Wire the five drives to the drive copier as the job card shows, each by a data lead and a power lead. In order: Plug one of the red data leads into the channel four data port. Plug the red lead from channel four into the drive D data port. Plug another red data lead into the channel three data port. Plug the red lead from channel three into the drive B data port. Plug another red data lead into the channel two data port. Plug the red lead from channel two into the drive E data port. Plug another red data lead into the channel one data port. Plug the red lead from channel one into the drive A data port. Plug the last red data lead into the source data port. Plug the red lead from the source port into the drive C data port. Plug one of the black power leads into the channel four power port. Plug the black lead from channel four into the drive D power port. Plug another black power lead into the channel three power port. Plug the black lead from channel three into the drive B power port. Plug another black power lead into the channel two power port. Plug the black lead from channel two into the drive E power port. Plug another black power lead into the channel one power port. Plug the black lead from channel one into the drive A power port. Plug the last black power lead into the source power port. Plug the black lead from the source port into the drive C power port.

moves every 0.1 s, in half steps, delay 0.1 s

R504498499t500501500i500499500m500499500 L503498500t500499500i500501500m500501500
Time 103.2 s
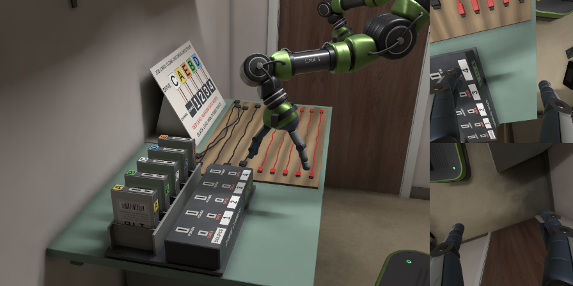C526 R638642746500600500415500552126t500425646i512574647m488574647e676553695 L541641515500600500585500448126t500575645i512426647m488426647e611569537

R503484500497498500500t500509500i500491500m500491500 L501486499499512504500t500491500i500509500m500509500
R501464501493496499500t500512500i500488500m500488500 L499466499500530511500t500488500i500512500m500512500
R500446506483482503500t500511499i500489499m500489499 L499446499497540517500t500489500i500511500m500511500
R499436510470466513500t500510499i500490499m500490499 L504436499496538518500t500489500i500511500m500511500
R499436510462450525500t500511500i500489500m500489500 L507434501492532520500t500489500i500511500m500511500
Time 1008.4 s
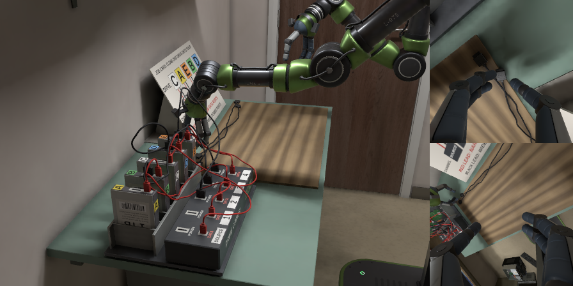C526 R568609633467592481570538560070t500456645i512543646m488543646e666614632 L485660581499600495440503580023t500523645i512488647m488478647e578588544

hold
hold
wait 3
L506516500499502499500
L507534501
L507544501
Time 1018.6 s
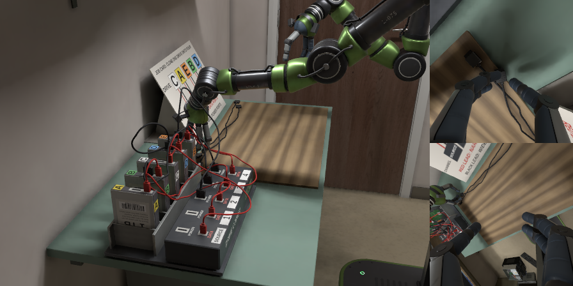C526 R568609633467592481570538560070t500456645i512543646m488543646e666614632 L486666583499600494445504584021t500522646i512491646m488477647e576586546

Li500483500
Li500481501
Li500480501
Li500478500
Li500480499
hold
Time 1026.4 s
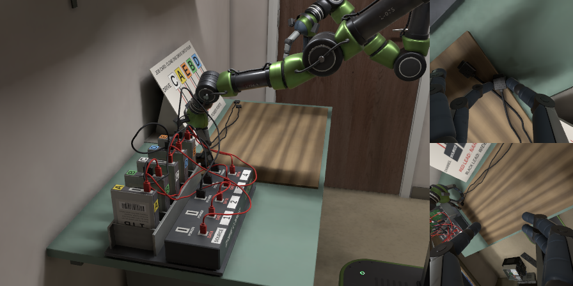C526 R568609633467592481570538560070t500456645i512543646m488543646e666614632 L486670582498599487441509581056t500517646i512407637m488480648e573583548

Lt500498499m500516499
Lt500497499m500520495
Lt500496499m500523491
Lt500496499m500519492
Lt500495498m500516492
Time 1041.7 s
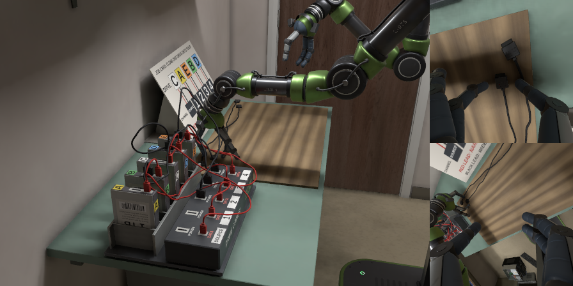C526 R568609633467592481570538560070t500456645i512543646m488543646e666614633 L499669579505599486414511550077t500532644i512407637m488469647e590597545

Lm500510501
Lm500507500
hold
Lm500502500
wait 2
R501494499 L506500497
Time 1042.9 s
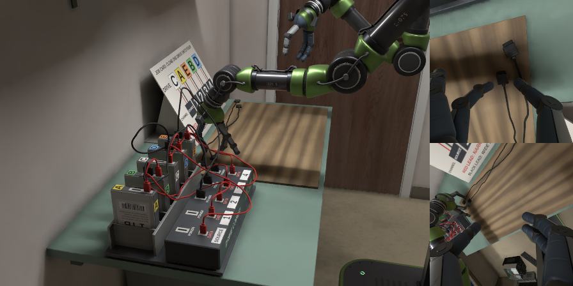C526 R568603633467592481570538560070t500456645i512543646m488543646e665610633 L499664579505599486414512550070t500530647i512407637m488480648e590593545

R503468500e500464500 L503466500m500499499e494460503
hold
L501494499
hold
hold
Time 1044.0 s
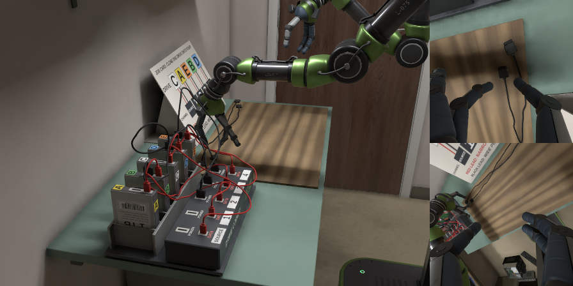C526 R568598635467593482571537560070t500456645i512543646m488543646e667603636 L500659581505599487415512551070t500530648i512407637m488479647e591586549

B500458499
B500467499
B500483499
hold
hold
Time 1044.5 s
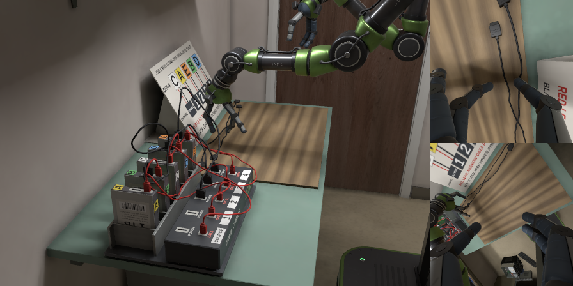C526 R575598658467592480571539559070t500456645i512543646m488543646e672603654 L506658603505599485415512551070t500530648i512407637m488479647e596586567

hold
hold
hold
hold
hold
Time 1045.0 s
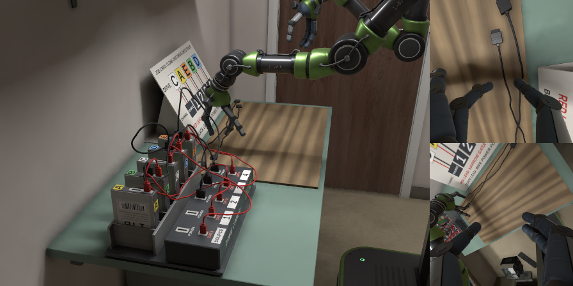C526 R573598653467593481571537560070t500456645i512543646m488543646e672603653 L504659599505599486415512551070t500530648i512407637m488479647e596586566

hold
hold
hold
hold
hold
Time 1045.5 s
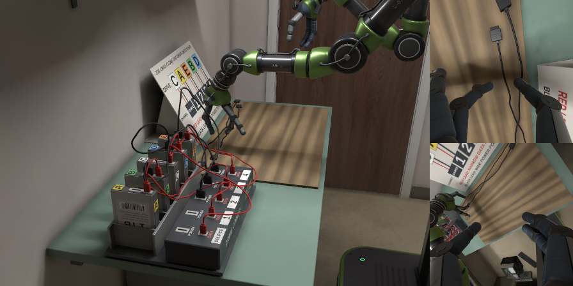C526 R574598654467592481571538560070t500456645i512543646m488543646e672603653 L505659600505599486415512551070t500530648i512407637m488479647e596586566

hold
L491500477501496501500t500499498i500526510m500492500
L478500454503490503500i500531510
L468502433506486503500
L465502427506484503500i500515501
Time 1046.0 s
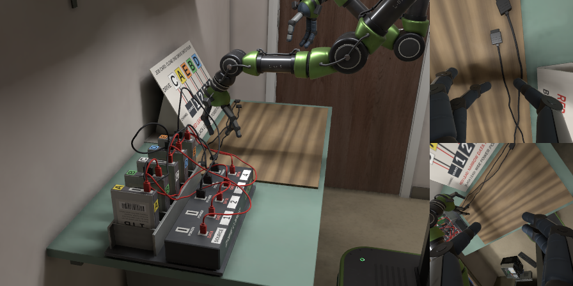C526 R574598655467592481571538560070t500456645i512543646m488543646e672603653 L503659598505599487414511549062t500529646i512427645m488474647e595586565

L466502426506484503500i500512500
L465502427504484504500i500512500
L465500427506484506500i500512500
L465500427504484504500i500512500
L465500427504484504500i500512500
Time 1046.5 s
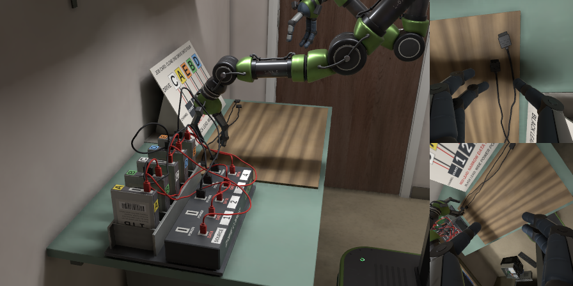C526 R574598654467592481571538560070t500456645i512543646m488543646e672603653 L496660583504600491409507540052t500529646i512449646m488471647e592585560

L467500431504486504500i500512500
L478502451i500512500
L488500472503494503500i500507500
Lt500495499i500501500m500504499
Lt500501500i500505500m500500499
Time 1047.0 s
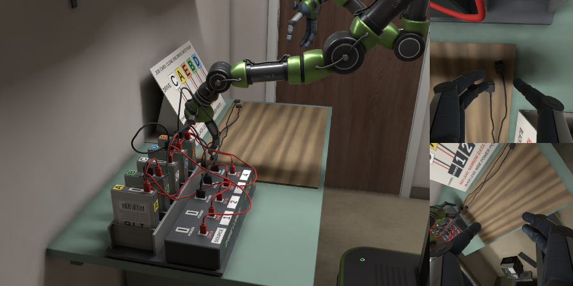C526 R574598654467592481571538560070t500456645i512543646m488543646e672603653 L490660571503600494405504532044t500529646i512466647m488471647e588583555

L503498500500500500500
hold
Lt500501500
Lt500493499i500517500m500507500
Lt500493500i500516501
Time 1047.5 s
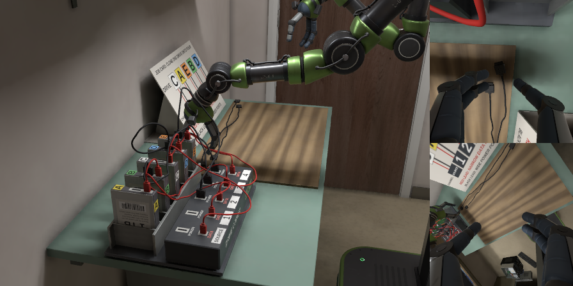C526 R574598654467592481571538560070t500456645i512543646m488543646e672603653 L489660571503600495405504531042t500530646i512471647m488471646e588583555

Lt500494500i500517500
Li500511499
hold
hold
Li500501500
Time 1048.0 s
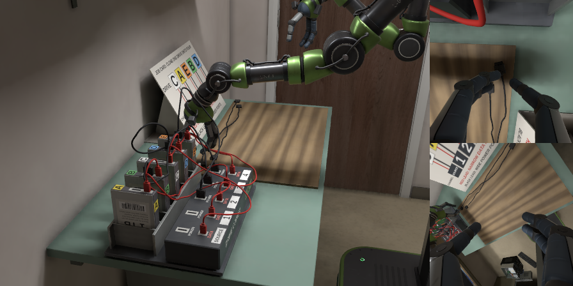C526 R574598654467592481571538560070t500456645i512543646m488543646e672603653 L490660571503600495405504532020t500522646i512492647m488479646e588583555

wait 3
L503516489500502500500
L503534477
L504544476500502500500
L504542484
L503530494
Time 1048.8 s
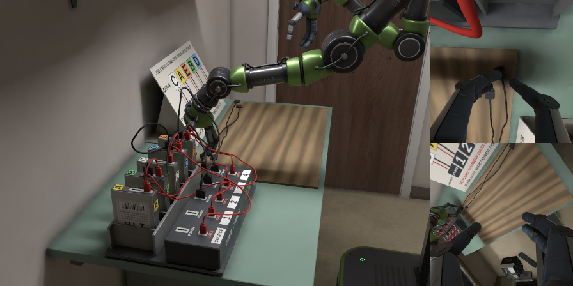C526 R574598654467592481571538560070t500456645i512543646m488543646e672603653 L490665568503600495405504532020t500522646i512492647m488479646e587582554

L501520499
L503512500
L503510500
hold
Li500499501
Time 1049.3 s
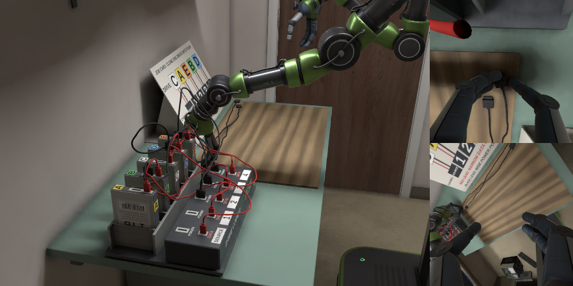C526 R574598654467592481571538560070t500456645i512543646m488543646e672603653 L489669568503600495406504533020t500522646i512492646m488479646e584580554

hold
L504506501i500498502
L504506501
Li500499502
Li500499502
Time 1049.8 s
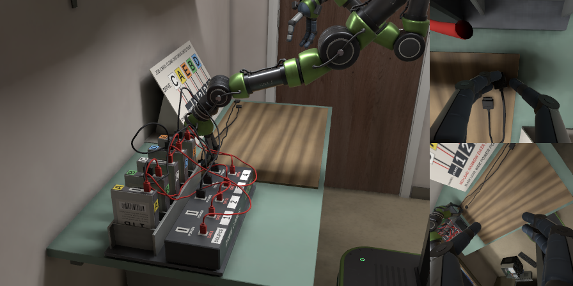C526 R574598654467592481571538560070t500456645i512543646m488543646e672603653 L489669567502600494406504533020t500522646i512492647m488479646e584580554

hold
Li500499502
Li500499501
hold
Lt500493500i500499500m500507500
Li500499500
Lt500495500i500499500
Lt500497500m500506500
Lt500496499m500509499
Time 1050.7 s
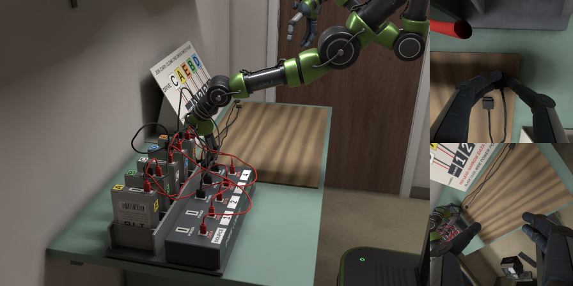C526 R574598654467592481571538560070t500456645i512543646m488543646e672603653 L489669567503600494406504533014t500517646i512492646m488482647e584580554

Lt500494499m500512499
Lt500493498i500499502m500514497
Lt500492497m500515495
Lt500491496i500498503m500516493
hold
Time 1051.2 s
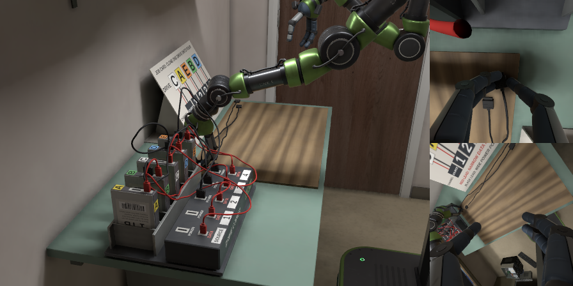C526 R574598654467592481571538560070t500456645i512543646m488543646e672603653 L489669568503600494406504533012t500517646i512492646m488484648e584580554

hold
hold
hold
L504500501
L504494501
L503490503
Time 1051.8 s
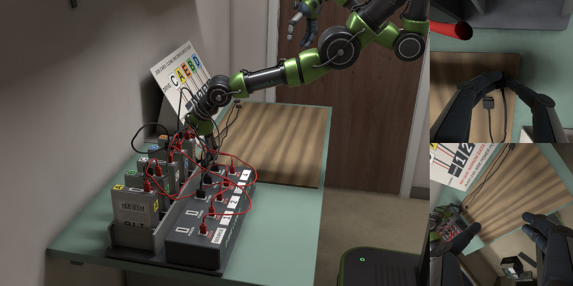C526 R574598654467592481571538560070t500456645i512543646m488543646e672603653 L489669567503600494406504533012t500517646i512493647m488484648e584580554

L504484504t500498500i500499499m500502499
L506476506t500497499i500499497m500503497
L510472510t500496499i500500496m500504496
L510468513t500494498m500507495
L512468514t500493498i500500501m500509495
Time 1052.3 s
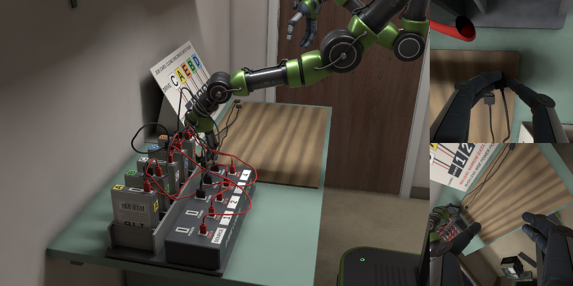C526 R574598654467592481571538560070t500456645i512543646m488543646e672603653 L490666569503600495406504533013t500517646i512492645m488483646e587583554

L512470514t500492497m500512496
L510472513
L507478510
hold
hold
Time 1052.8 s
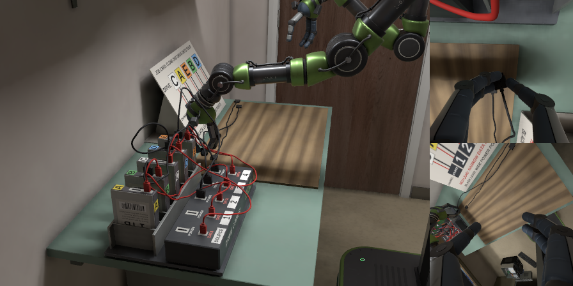C526 R574598654467592481571538560070t500456645i512543646m488543646e672603653 L491661571502600495406504533012t500516645i512492646m488483646e590585555

hold
hold
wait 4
R500500483t500509500i500491500m500491500 L506460503499504501500
R495500468499500499500t500512500i500488500m500488500 L511424508499510501500
R491498452t500512500i500488500m500488500 L530400526506520500500
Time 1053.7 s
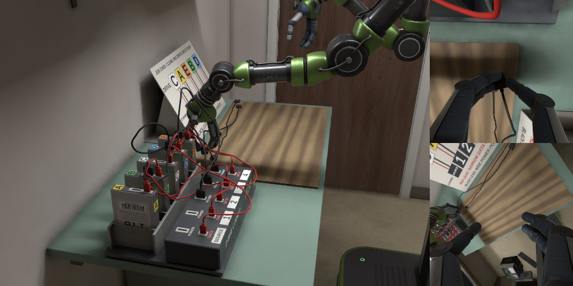C526 R573598653467592481571538560061t500461645i512539646m488539647e672603653 L492658572502600494406504533012t500516645i512492646m488483646e592586555

R488498444499498496500t500512500i500488500m500488500 L554400547513526498500
R485498441t500505499i500496499m500496499 L577414564525528497500
R485498441t500518495i500486497m500486497 L594426572537526497500
R487498445t500501500i500499500m500499500 L603438575545524497500
R488498446t500514496i500488498m500488498 L607442573549522498500
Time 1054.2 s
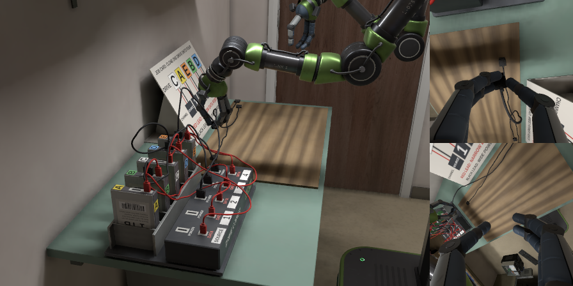C526 R571598643469593480571536560032t500476644i512525645m488525646e670603653 L502641581502600505412500547012t500516645i512492646m488483646e601592554

R488498446t500495502i500502501m500502501 L610444573549520498500
R489500448t500495502i500502501m500502501 L611446572551520499500
R489498448 L613446571551520499500
R491498449 L614446569550520501500
R491498449 L614446566550518501500
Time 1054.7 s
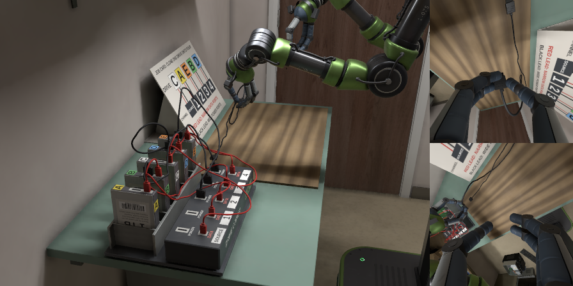C526 R568598632469593480571536560030t500476645i512523646m488523646e668603652 L524630596505593537420482557012t500516645i512492646m488483646e618599551

R489498451500502503500 L614444563550516501500
R491498452 L611446561550516501500
R491498455 L607446557547514501500
R494498460500500503500 L595452548540512499500
R495498468 L578460537533508498500
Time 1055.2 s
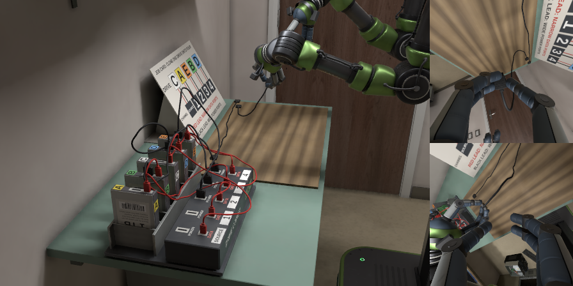C526 R565598622468593481571537560031t500475645i512523646m488523646e666603651 L546618610510576564427462557012t500516645i512492646m488483646e636603548

R498498479500500503500 L551474525521506498500
L527486512
hold
hold
hold
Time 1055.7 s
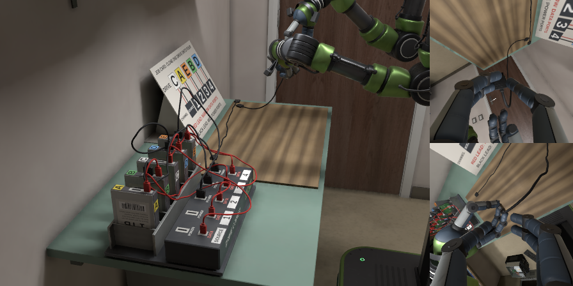C526 R564598618467592481571538560031t500475645i512523646m488523646e665602650 L556613615513566574429454553012t500516645i512492646m488483646e644603546

hold
hold
hold
hold
hold
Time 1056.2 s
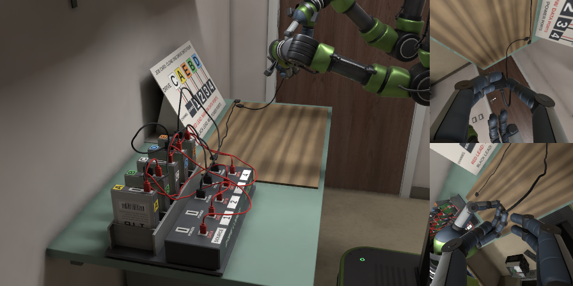C526 R564598618467592481571538560031t500475645i512523646m488523646e665602650 L556613615514566574429454553012t500516645i512492646m488483646e644603546

hold
R494520497
R487542496500500497500
R484560493
R482562493499500496500
R484556493
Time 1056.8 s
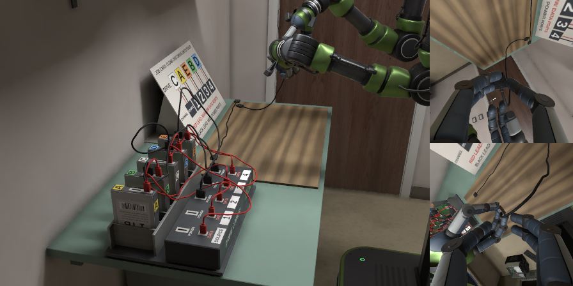C526 R563603618468593481571537560031t500475645i512523646m488524646e666603651 L556613615514566574429455553012t500516645i512492646m488483646e644603546

R487544496
R493528496
R497516497
hold
hold
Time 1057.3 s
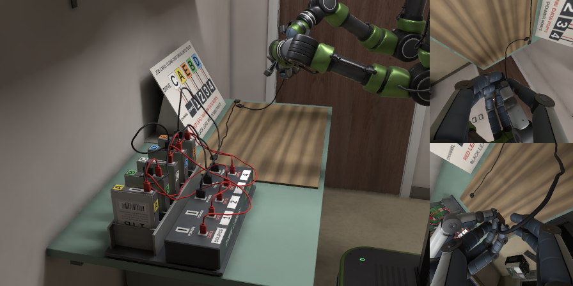C526 R560612617469593480572536559031t500475645i512523646m488524646e667603651 L556613615514566574429455553012t500516645i512492646m488483646e644603546

hold
hold
Rt500519498i500482498
Rt500528493i500473489
Rt500526492i500474488
R503500500t500521491i500481488
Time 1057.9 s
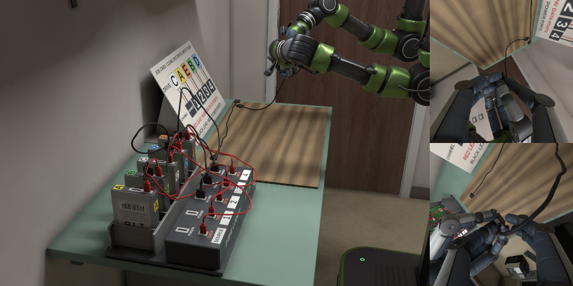C526 R560612616469593480572536559009t500490644i512509643m488524646e667603651 L556613615514566574429455553012t500516645i512492646m488483646e644603546

Rt500529484i500476485
Rt500529483i500476484
Lt500500501i500500501m500506500
Rt500525484i500473483 Lm500509501
Rt500522486i500470482 Lt500502501m500510500
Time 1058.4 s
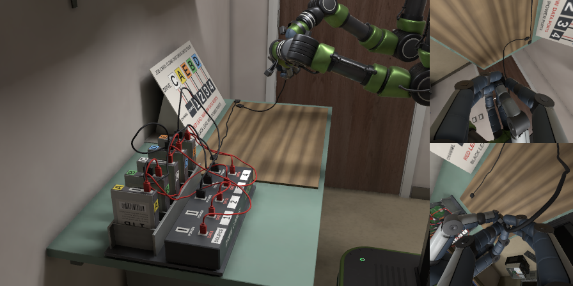C526 R559612616469593480572536560003t500498642i512512643m488524646e667603651 L557613615514566574429455554010t500515645i512492646m488483646e644603546

Lm500513498
R504498499 Lm500514496
Lt500500499m500514494
Lm500511493
Lt500499499m500507494
Lt500498500m500505495
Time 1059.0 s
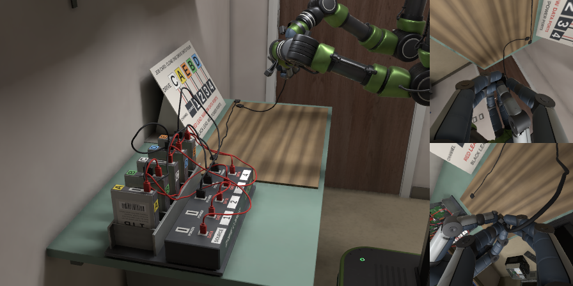C526 R559612617469593480572537560003t500498643i512512643m488524646e667603651 L557613615514566574429455554011t500517645i512492647m488486647e644603546

Lt500499500m500503498
L500496497t500501500m500501501
L496498490t500503500i500498500m500501501
L493498482t500504500i500497500m500500501
L490502473t500505500i500495500m500499500
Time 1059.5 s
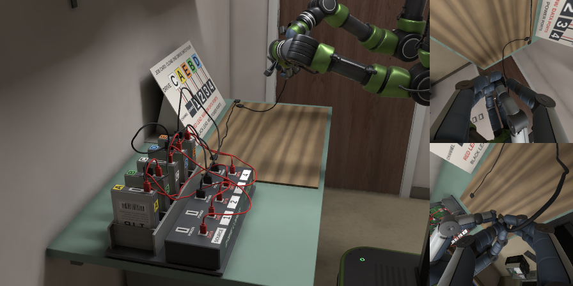C526 R560612616469593480572537559003t500498642i512512643m488524646e667603651 L556613614514566574429455553014t500518645i512491647m488482648e644603546

L490502470t500508500i500488500m500494499
L488502469t500515500i500480500m500486499
L488502469t500521500i500475500m500480499
L488502469t500519500i500477500m500480500
L488504469t500510500m500487500
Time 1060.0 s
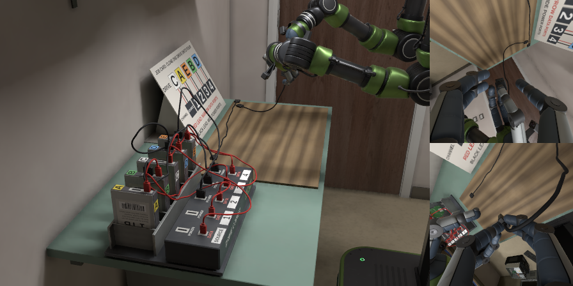C526 R560612616469593480572536559003t500498642i512512643m488524646e667603651 L553613608514566574429454553053t500537646i512468647m488467647e642603546

L491504475
L496502485
hold
hold
hold
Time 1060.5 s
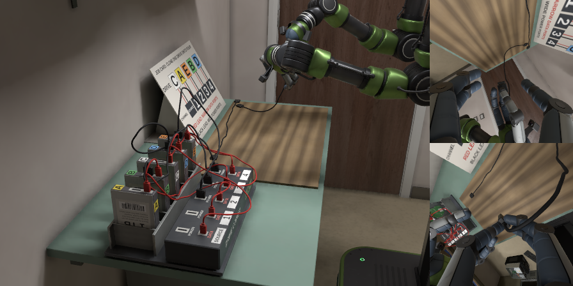C526 R560612616469593480572536559003t500498642i512512643m488524646e667603651 L552614604514566574429454553069t500543646i512457647m488458647e641603546

R494500497507498490500 L501482470488508519500t500496500i500504500m500504500
R486502492515500481500 L502464441475514534500t500488500i500512500m500512500
R480502489521502473500 L502450415462520547500t500488500
R477500489524504470500 L503446405457522550500t500488500i500512500m500512500
R479498488525506469500 L503444400454522550500t500495499i500504499m500504499
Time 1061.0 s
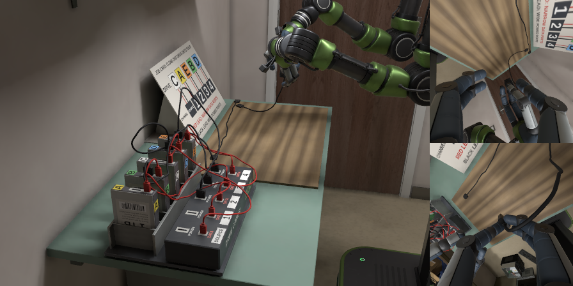C526 R557613615481598489576522562003t500498642i512512643m488524646e657601648 L551608593504579561445451567045t500531646i512469647m488469647e640603546

R480498489526508467500 L504444398453522552500t500482494i500515496m500514496
R481496490526510470500 L506446402454520547500t500498500i500503500m500503500
R486494492524512473500 L507450412457518542500t500485495i500512497m500512497
R491494494518510481500 L506464439468512527500t500505503i500498502m500499502
R497496497510506490500 L505480466t500505502i500498501
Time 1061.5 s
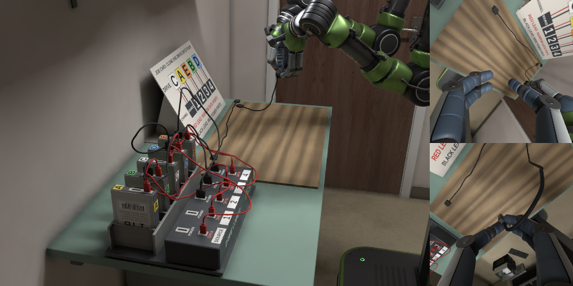C526 R554613614500600505581497559003t500498642i512512643m488524646e643597643 L551599575484591538468459585021t500518642i512480645m488480645e638603545

hold
hold
Lm500499500
L503498503
hold
hold
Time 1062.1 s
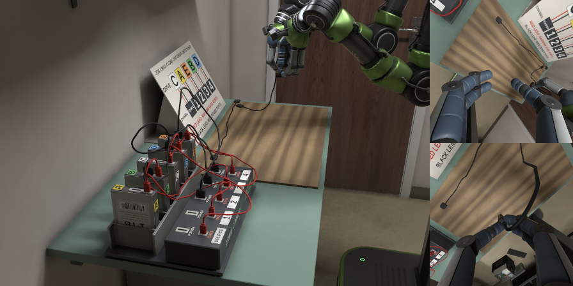C526 R553612614503600508582493557003t500498642i512512643m488524646e640595641 L551598572482592534471462588032t500525645i512476646m488476647e637603545

L503498503
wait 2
B500502500
B500506500
B500512500
B500519500
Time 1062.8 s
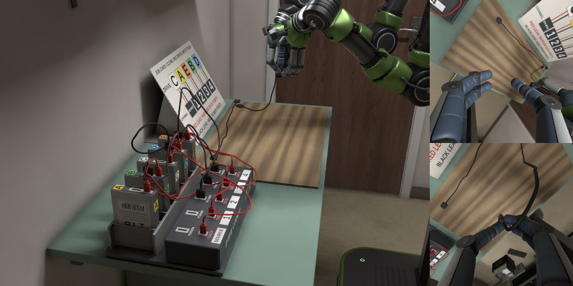C526 R553612612503600508582493557003t500498642i512512643m488524646e639595639 L551597570481592533471463588032t500525645i512476646m488476647e636603542

B500527500
B500533500
B500539499
L501500496 B500544499
B500549499
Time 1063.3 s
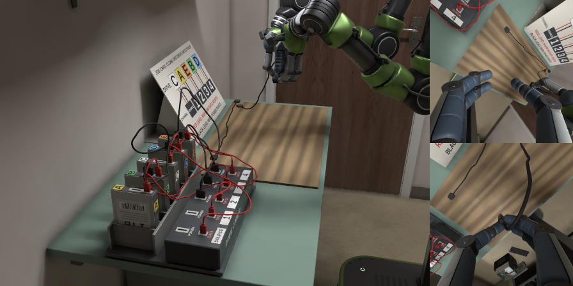C526 R548612596503600508582493557003t500498642i512512643m488524646e635595626 L546598555482592533471462588032t500525645i512476646m488476647e633603530

B500553500
B500557500
B500560500
B500562499
B500564499
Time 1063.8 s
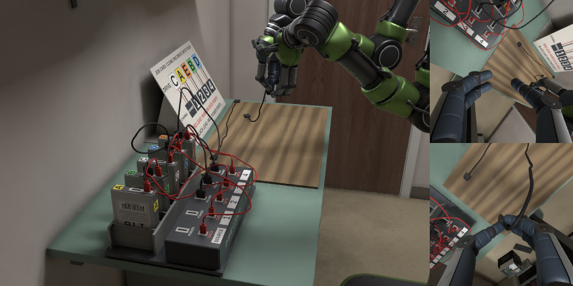C526 R539612564503600508582493557003t500498642i512512643m488524646e626595592 L537598523482592534471462588032t500525645i512476646m488476647e623603495

B500566499
B500567500
B500566500
B500565499
B500563499
